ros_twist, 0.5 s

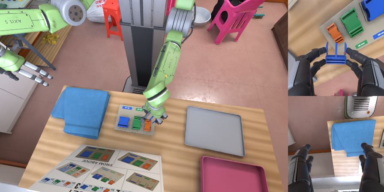R 399 -396 257, 0 0 -100, 0 100 0, 126, tips 18 -74 147, 18 74 147, -18 74 147, -18 -74 147. L 404 161 78, 0 2 -100, -52 -85 -2, 47, tips 18 32 146, 18 -31 146, -18 -34 146, -18 34 146. Base. Camera 603 161 733, -41 -10 -91, -21 98 -2

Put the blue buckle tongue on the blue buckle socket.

right_twist: {linear: {x: 0.000, y: -0.001, z: 0.000}, angular: {x: 0.00, y: 0.00, z: 0.00}}
right_gripper: {position: 0.126}
right_thumb: {thumb_x: 0.000, thumb_y: 0.000, thumb_z: 0.000}
right_index: {index_x: 0.000, index_y: 0.000, index_z: 0.000}
right_middle: {middle_x: 0.000, middle_y: 0.000, middle_z: 0.000}
right_ring: {ring_x: 0.000, ring_y: 0.000, ring_z: 0.000}
left_twist: {linear: {x: -0.024, y: -0.250, z: -0.041}, angular: {x: 0.00, y: -0.01, z: 0.93}}
left_gripper: {position: 0.032}
left_thumb: {thumb_x: 0.000, thumb_y: 0.000, thumb_z: 0.000}
left_index: {index_x: 0.000, index_y: 0.000, index_z: 0.000}
left_middle: {middle_x: 0.000, middle_y: 0.000, middle_z: 0.000}
left_ring: {ring_x: 0.000, ring_y: 0.000, ring_z: 0.000}
cmd_vel: {linear: {x: 0.000, y: 0.000}, angular: {z: 0.000}}
